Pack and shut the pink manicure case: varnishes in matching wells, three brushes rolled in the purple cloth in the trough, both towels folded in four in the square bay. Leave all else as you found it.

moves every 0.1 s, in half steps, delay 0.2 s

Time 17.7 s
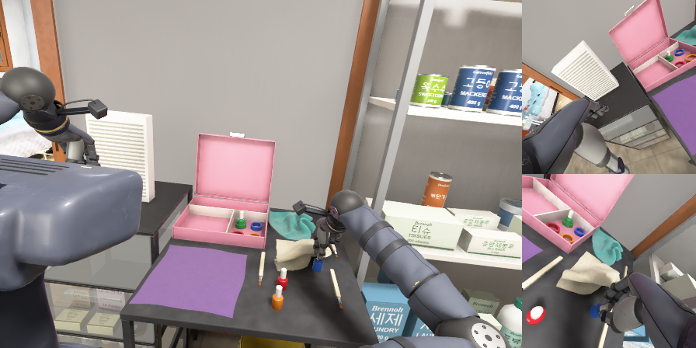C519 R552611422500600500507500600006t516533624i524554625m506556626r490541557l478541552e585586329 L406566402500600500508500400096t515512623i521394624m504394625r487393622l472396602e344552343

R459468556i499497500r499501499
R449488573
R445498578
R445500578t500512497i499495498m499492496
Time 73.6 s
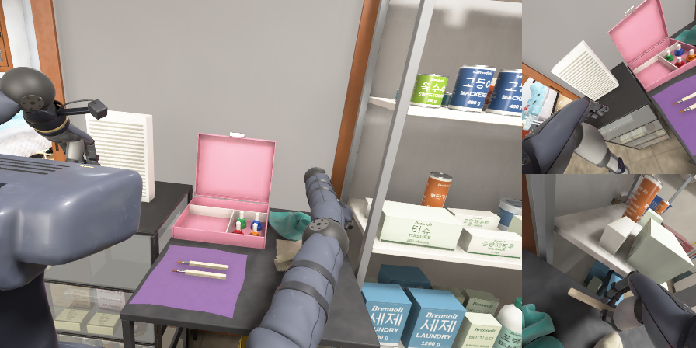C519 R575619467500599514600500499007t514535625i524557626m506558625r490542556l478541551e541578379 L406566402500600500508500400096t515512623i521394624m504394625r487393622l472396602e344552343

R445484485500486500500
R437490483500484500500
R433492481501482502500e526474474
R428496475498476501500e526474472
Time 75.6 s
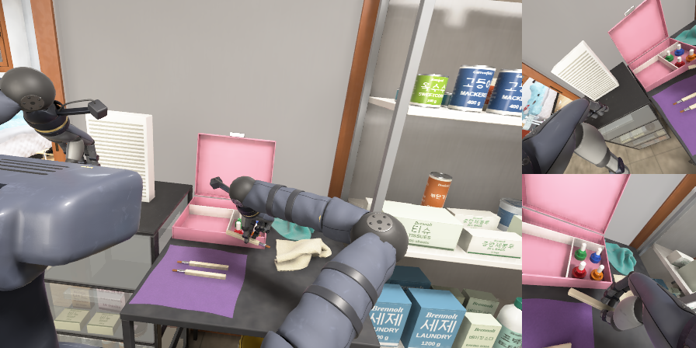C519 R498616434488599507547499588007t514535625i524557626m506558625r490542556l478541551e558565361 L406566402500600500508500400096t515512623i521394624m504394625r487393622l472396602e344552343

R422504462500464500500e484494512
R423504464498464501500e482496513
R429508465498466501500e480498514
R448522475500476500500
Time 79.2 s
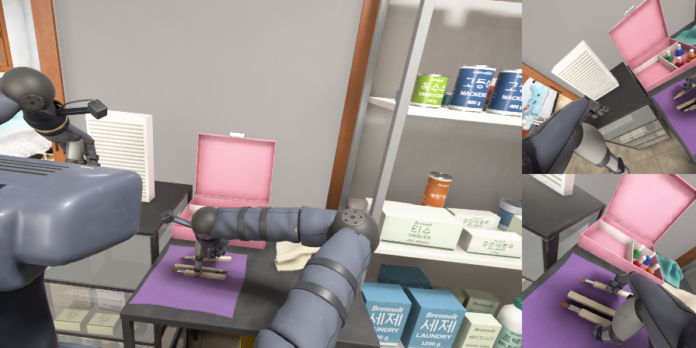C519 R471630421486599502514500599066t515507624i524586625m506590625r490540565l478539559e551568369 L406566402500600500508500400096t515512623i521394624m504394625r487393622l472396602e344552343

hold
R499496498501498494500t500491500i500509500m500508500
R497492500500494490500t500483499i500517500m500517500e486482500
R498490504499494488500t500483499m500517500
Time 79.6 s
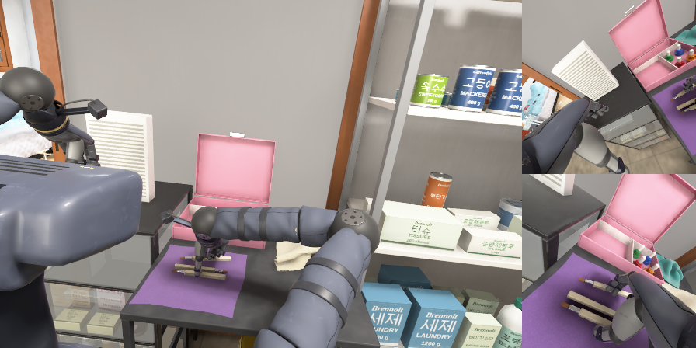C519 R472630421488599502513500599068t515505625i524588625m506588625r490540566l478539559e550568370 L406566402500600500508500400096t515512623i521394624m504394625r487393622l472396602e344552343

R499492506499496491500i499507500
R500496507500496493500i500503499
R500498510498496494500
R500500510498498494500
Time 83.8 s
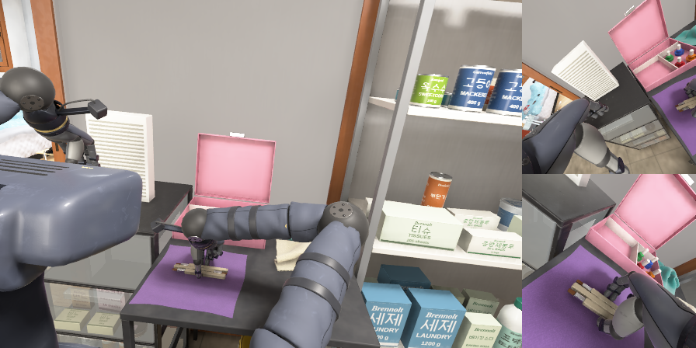C519 R471633419500600500507500600038t515521624i523573625m506574625r490540567l479539560e546566371 L406566402500600500508500400096t515512623i521394624m504394625r487393622l472396602e344552343

Rt500496500i500504500m500504500
hold
Rt500496500
hold
R502500499
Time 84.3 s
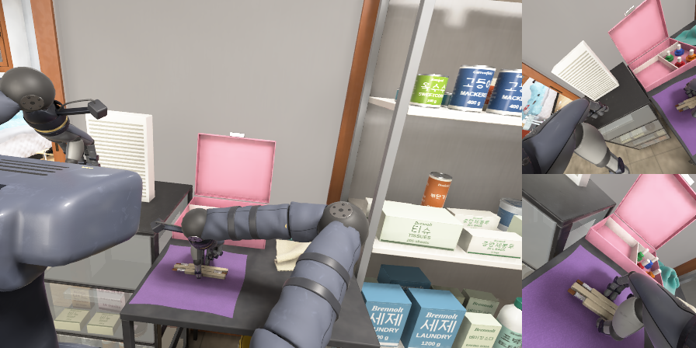C519 R471633419500600500507500600045t515517624i523577625m506577625r490540567l479539560e546566371 L406566402500600500508500400096t515512623i521394624m504394625r487393622l472396602e344552343

Re499494498
hold
hold
hold
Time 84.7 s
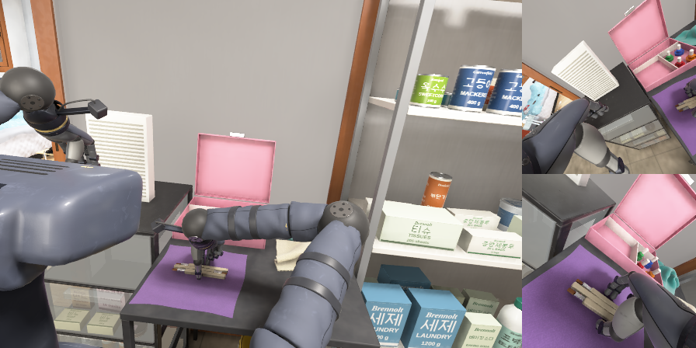C519 R471633419500600500507500600046t515516624i523577625m506578625r490540567l479539560e546565371 L406565402500600500508500400096t515512623i521394624m504394625r487393622l472396602e344552343

hold
Li501500500r500508501l500501501
Li502500500m501500500r500538496l502520507
Li502500500m502500500r502563471l505552498
Lr502553450l507562471
Lr502526452l505541452
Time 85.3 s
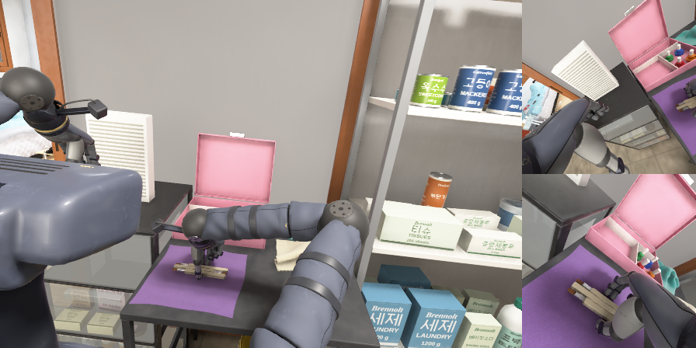C519 R471633419500600500507500600046t515516624i523577625m506578625r490540567l479539560e546565371 L406566402500600500508500400096t515512623i522395624m505394625r487420621l473408608e344552343

Lr501504473
Ll500500483
hold
R500490500t500503500 L507510503500504500500t500492501i501511501m500508500r500500499l501499498
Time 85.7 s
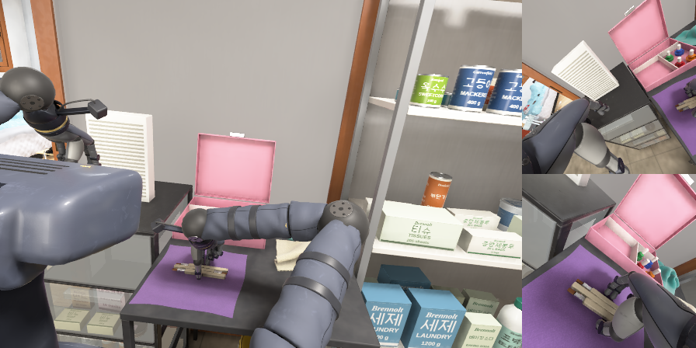C519 R471633419500600500507500600046t515516624i523577625m506578625r490540567l479539560e546565371 L406566402500600500508500400096t515512623i523394624m506394625r490460568l478462563e344552343

R500472500t500507499i500498500m500498500r500500498l500500499 L517530510500512500500t500488501i501515501m500512500
R501456502t500504500i500497500m500497500r500500499l500501500 L528548519500518500500t500488501i500513500m500512500
R506450505500496500500t500502500i500499500m500499500l501500500 L538562530500522500500t500488500i500511500m500512500
R514458512500492500500t500506499i500497500m500497499r500500499l500500499 L548566540500522500500t500487500i500512500m500512500
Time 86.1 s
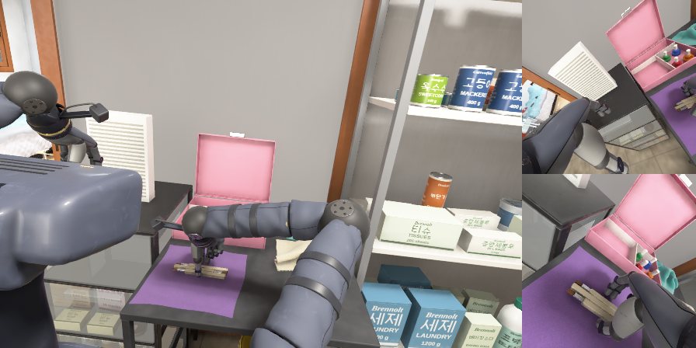C519 R471629419500600500507500600041t515521624i523576625m506577625r490540566l479539559e546564370 L408570404500600500502500400083t515503624i524407625m506403625r490460566l479461560e343555345

R524478520500488500500t500501500i500500501m500499500r500500501l500499500 L555562547500520500500t500487500i500512500m500512500
R531492527500484500500t500504500i500498500m500497500r500500499l500500499e530508484 L558558552500520500500t500488500i500511500m500512500e530518540
R534496527500482500500t500496501m500499501r500500501l500500501 L560558553502520499500t500490500i500505500m500510500
R534496527500482500500 L558556552502518499500t500497500i500504500m500505500
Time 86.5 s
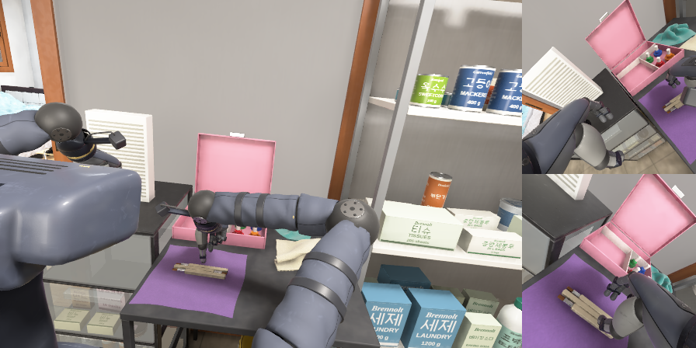C519 R475622422500600500499500600035t515524624i523575626m506574625r490540565l479539559e551564367 L419583413500600499486499401053t515488624i524421625m506418625r490460566l479461560e348560354

R532498529500482500500 L557558553502516499500t500498500m500503500
R532498529500482500500 L560558553502518499500t500498500i500502500
R534498527500482500500 L560558553500518500500t501488498i499506499m500506498r500500498l500500498
R534498527500482500500 L558556552500518500500t500497500i500502500m500502500r500500499l500500499
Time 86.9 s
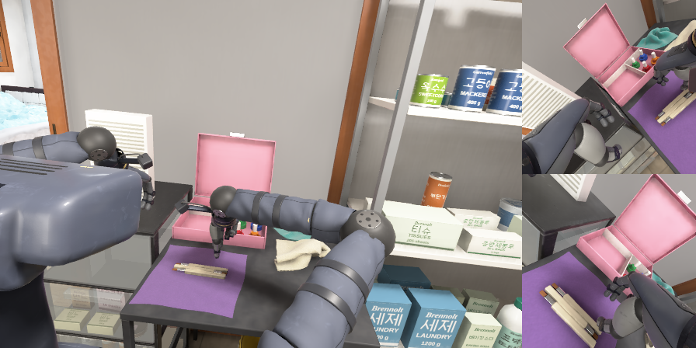C519 R482621429500600500486500599037t515521625i523573625m506573626r490540566l478539560e557568364 L432596424500600500473500404041t515482624i524427625m506426625r490460566l479461560e357566364

R534498527500482500500 L558556552502518499500t500501500i500498500m501499500e549530534
R527502525501484502500 L549556546502514499500r500500501l500500501
R520510518501490502500 L537556535502510499500i500498500
R511516509500494500500 L523554523502506499500
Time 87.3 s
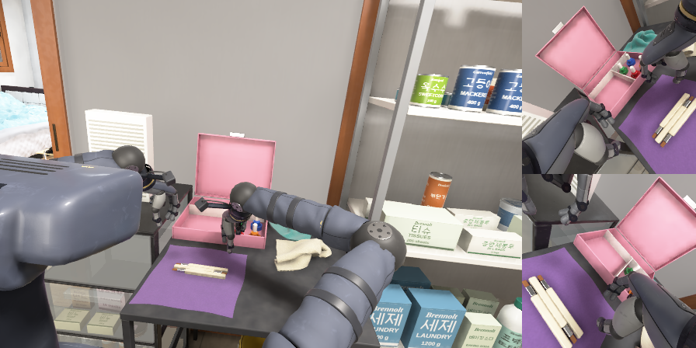C519 R489621435500600500472500596037t515521625i523573625m506573626r490540566l478539560e561572362 L445608436500600499460499408035t515478624i524428625m506427625r490460565l479461559e368573372

R503520505 L511548512
R500522503 L505542504
R498520501 L504542502
R500520500e498500501 L502542503
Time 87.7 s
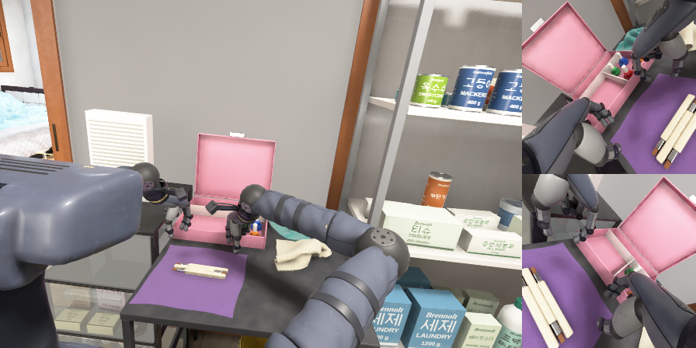C519 R492624437500600500469500595037t515521625i523573625m506573626r490540566l478539560e562574363 L449620440500600500456500410038t515479624i524427625m507426625r490460566l479461560e371579375

R500520500 L505540504
R500514500 L504530502e501508502
hold
R500502500 L500500500
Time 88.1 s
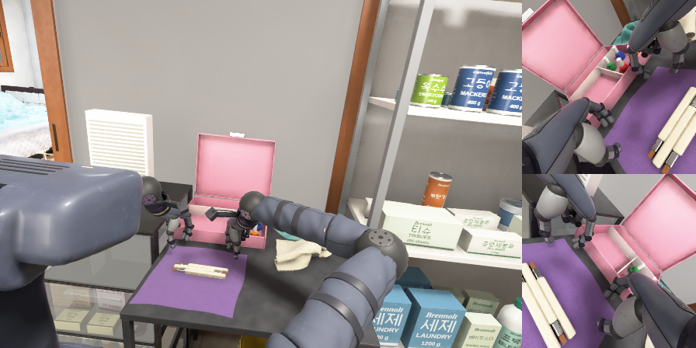C519 R491629437500600500469500595037t515521625i523573625m506573626r490540566l478539560e562575363 L450628441500600500457500410038t515479624i524427625m507426625r490460566l479461560e371582376

hold
hold
R500504500 L499504498
R500508500 L499510498
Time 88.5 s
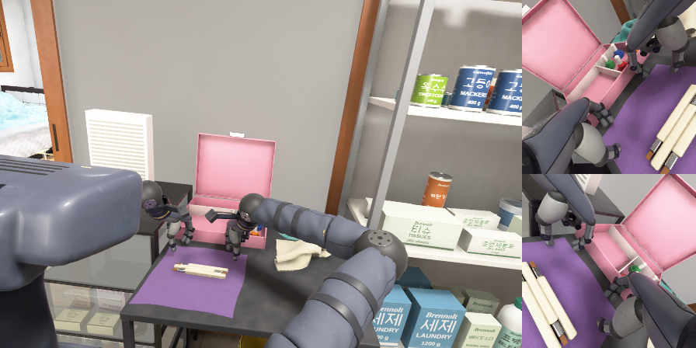C519 R491629437500600500469500595037t515521625i523573625m506573626r490540566l478539560e562575363 L450629441500600500457500410038t515479624i524427625m507426625r490460566l479461560e371582376

R500510500 L499512498
R500510500 L499510498
R502510499 L500510497
R500510497 L500510497
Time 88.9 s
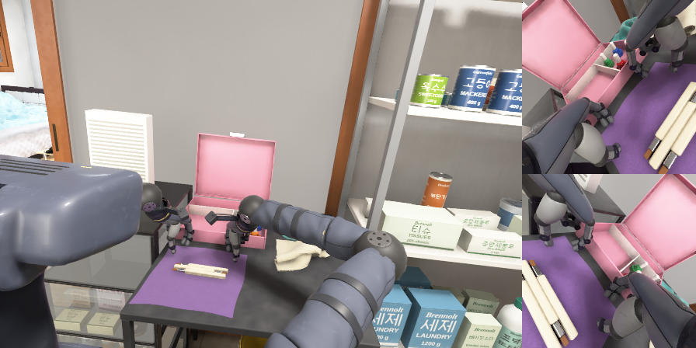C519 R491631437500600500469500595037t515521625i523573625m506573626r490540566l478539560e562576363 L450631441500600500457500410038t515479624i524427625m507426625r490460566l479461560e371583376

R499510498 L500510497
R499510498 L499510498
R500506500
L500502500
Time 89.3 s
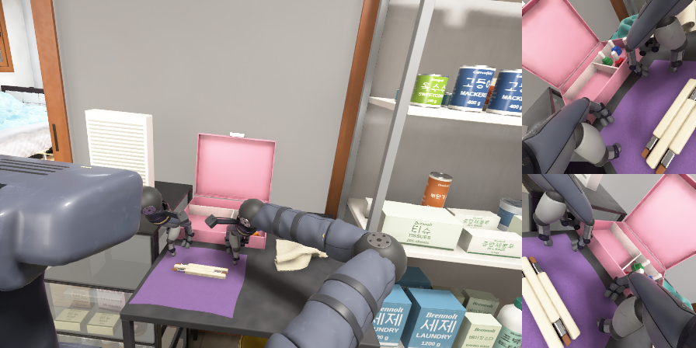C519 R491633437500600500469500595037t515521625i523573625m506573626r490540566l478539560e562577364 L450634440500600500457500410038t515479624i524427625m507426625r490460566l479461560e370584376

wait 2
Rt500505500i500497500m500496500 Lt500496500i500503500m500504500
Rt500506500i500496500m500495500 Lt500495500i500504500
Rt500506500i500496500m500495500 Li500504500m500504500
Rt500506500i500496500m500495500 Lt500496500i500505500m500504500
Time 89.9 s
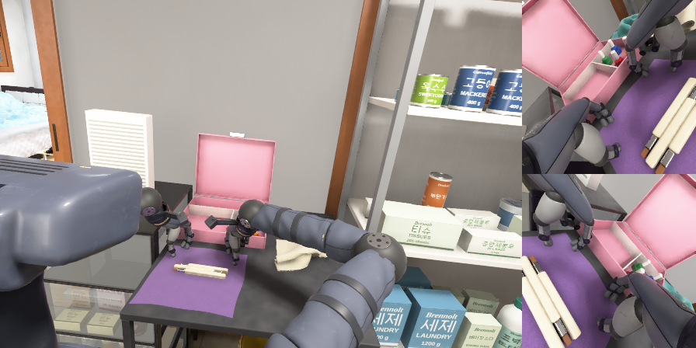C519 R491633437500600500469500595032t515523625i523571625m506570625r490540566l478539560e562577364 L450634440500600500457500410033t515477624i524429625m507429625r490460566l479461560e370584376

Rt500505500i500496500m500495500 Lt500496500i500505500m500504500
Rt500505500i500496501m500495500 Li500505500m500504500
Rt500505500i500496501m500495500 Lt500496500i500505500m500504500
Rt500506500i500495500m500495500 Lt500496500i500505500m500504500
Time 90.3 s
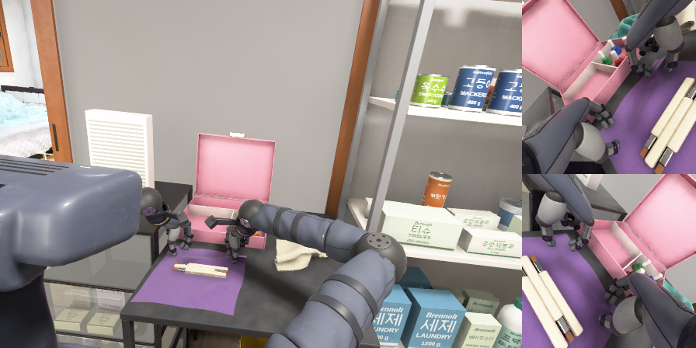C519 R491633437500600500469500595021t515529625i523566625m506564625r490540566l478539560e562577364 L450634440500600500457500410024t515472624i524434625m507434625r490460566l479461560e370584376

R500504500t500506500i500492500m500495500 Li500506500m500504500
Rt499506499i500492499m500494499 L500502500t499496500i500506500m500505500
Rt499506499i500492499m500494499 Lt499496500i499506499m500505500
Rt500505500i500492499m500495500 Lt500496500i499507499m500505500
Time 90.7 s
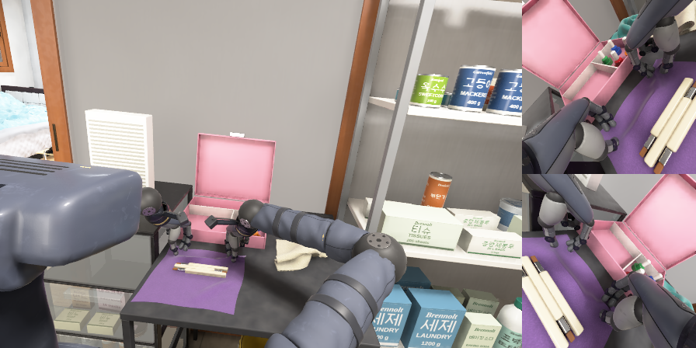C519 R491633437500600500469500595008t515536625i524560626m506558625r490540566l478539560e562577364 L450633440500600500457500410014t515468624i525439626m507439625r490460566l479461560e370584376

Rm500496500 Lt500496500i499506500m500505500
Rt500504500i499494499m500496500 Lt500496500i500505500m500505500
Rt500507500i499493499m500495500 Lt500496500i500506500m500505500
Rt500505500i499493499m500494500 Lt500496500i500507499m500505500
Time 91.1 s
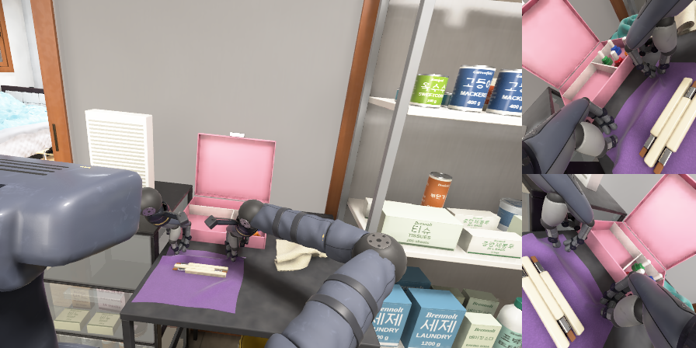C519 R491633437500600500469500595000t515539625i525554626m506554626r490540566l478539560e562577364 L450633440500600500457500410003t515463624i524445626m507445625r490460566l479461560e370584376

Rt500503498i499493498m500493499 Lt500496500i499507499m500505500
Rt501517495i497490497m499491496r500500499l501500499 Lt500495500i499506498m500505500
Rt502529490i496487495m498488493r500500497l501500497 Lt500495500
Rt503537486i494484493m498486491 Lt500493500
